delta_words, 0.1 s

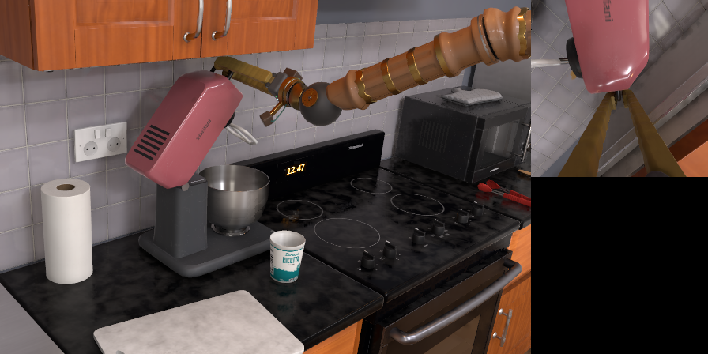R -73 301 1513, -69 -6 72, -54 -62 -57, 14. Camera 806, 3 36 93, 100 -8 0

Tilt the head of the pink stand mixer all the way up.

R right 3 near 3 tipaway 0 open 4
